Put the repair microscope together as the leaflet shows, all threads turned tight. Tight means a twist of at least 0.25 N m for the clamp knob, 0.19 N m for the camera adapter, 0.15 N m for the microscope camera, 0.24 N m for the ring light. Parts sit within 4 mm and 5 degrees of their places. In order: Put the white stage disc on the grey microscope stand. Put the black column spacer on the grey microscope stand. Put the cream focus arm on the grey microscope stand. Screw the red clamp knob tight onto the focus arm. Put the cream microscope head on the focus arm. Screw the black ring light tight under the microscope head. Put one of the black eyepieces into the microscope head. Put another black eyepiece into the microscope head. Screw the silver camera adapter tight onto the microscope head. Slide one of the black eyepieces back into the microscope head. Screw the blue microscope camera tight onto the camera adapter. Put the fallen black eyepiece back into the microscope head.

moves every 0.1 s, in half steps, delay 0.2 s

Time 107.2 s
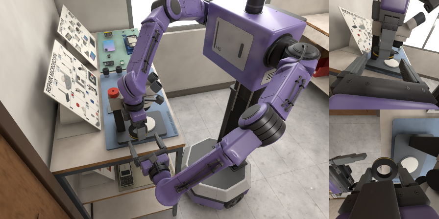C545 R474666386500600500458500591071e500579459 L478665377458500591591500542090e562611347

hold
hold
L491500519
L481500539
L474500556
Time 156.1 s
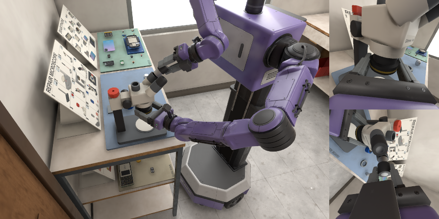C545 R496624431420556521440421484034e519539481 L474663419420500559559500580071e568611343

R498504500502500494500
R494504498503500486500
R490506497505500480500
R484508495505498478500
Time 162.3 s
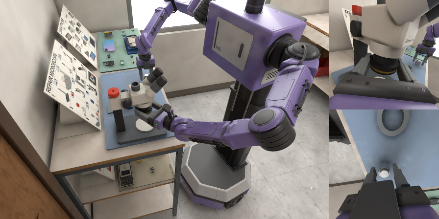C545 R473689504500600500403500474048e511607574 L474663419420500559559500580071e568611343

hold
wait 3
R500494496500498500500
R499468482500482500500
R499434462500458500500
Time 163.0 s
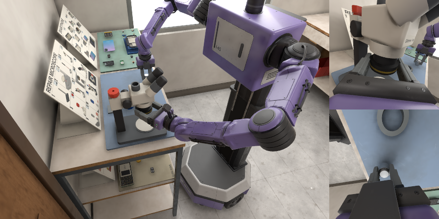C545 R473689504500600500403500474031e511607574 L474663419420500559559500580071e568611343

R496404434500426500500
R498386410500398500500
R497378392500378500500
R498376384500370498500
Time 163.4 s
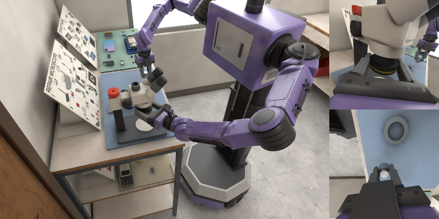C545 R472677496500600500416500446031e504600571 L474663419420500559559500580071e568611343

R498376380500366498500e426388405
R500376380500366498500e438402402
R500376378498364498500
R500376378498364498500
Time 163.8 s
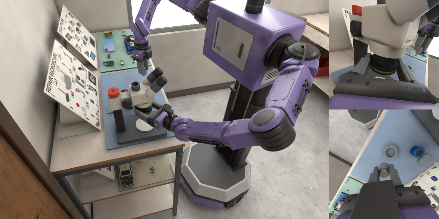C545 R472658479500600501471501404031e492582557 L474663419420500559559500580071e568611343

R498376378498364500500
R498376378498364500500e471446398
R498380376498364500500e473458394
R500390374498364498500e473470388
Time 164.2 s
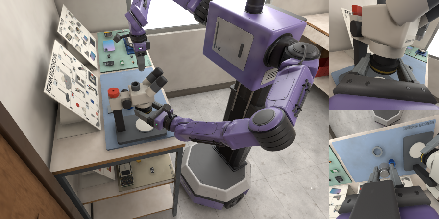C545 R471639460500600501542501409031e486571541 L474663419420500559559500580071e568611343

R499408366498366498500e474480376
R500432356498366498500e475496364
R498458346498366498500e476514352
R498482344498372500500e482530348
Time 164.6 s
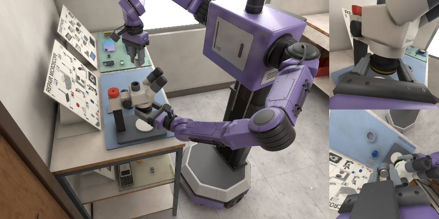C545 R471623440501600501592500460031e482566522 L474663419420500559559500580071e568611343

R499506372498396500500
R498522410498428500500
R497522452498460500500
hold
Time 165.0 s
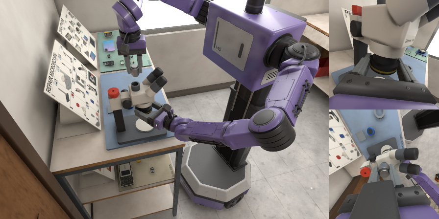C545 R471622418501600501598499519031e480571501 L474663419420500559559500580071e567611343

hold
hold
hold
hold
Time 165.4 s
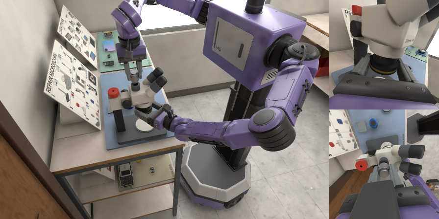C545 R471624416501600501596499526031e480573499 L474663419420500559559500580071e568611343

hold
hold
hold
R500500502
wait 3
R500506500498500500490 L500500500500500500511
R500510498
R500516498
